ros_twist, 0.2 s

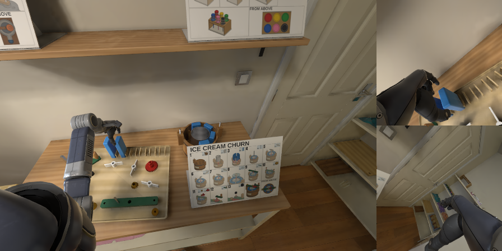R 357 -401 1280, 26 -33 -91, 89 -29 36, 96, tips 15 -12 123, 21 106 124, 4 106 125, -13 107 122, -28 104 102. L 511 528 1010, 0 0 -100, -95 -33 0, 45, tips 15 -5 124, 15 -88 126, 6 -43 74, -10 -40 66, -21 -39 60. Base. Camera 111 23 1597, 69 20 -69, 28 -96 0

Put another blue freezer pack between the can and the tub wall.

right_twist: {linear: {x: 0.000, y: 0.000, z: 0.000}, angular: {x: 0.00, y: 0.00, z: 0.00}}
right_gripper: {position: 0.096}
right_thumb: {thumb_x: 0.000, thumb_y: 0.000, thumb_z: 0.000}
right_index: {index_x: 0.000, index_y: 0.000, index_z: 0.000}
right_middle: {middle_x: 0.000, middle_y: 0.000, middle_z: 0.000}
right_ring: {ring_x: 0.000, ring_y: 0.000, ring_z: 0.000}
right_little: {little_x: 0.000, little_y: 0.000, little_z: 0.000}
left_twist: {linear: {x: 0.000, y: 0.001, z: -0.069}, angular: {x: 0.04, y: 0.02, z: 0.04}}
left_gripper: {position: 0.045}
left_thumb: {thumb_x: 0.000, thumb_y: 0.000, thumb_z: 0.000}
left_index: {index_x: 0.000, index_y: 0.000, index_z: 0.000}
left_middle: {middle_x: 0.000, middle_y: 0.000, middle_z: 0.000}
left_ring: {ring_x: 0.000, ring_y: 0.000, ring_z: 0.000}
left_little: {little_x: 0.000, little_y: 0.000, little_z: 0.000}
cmd_vel: {linear: {x: 0.000, y: 0.000}, angular: {z: 0.00}}
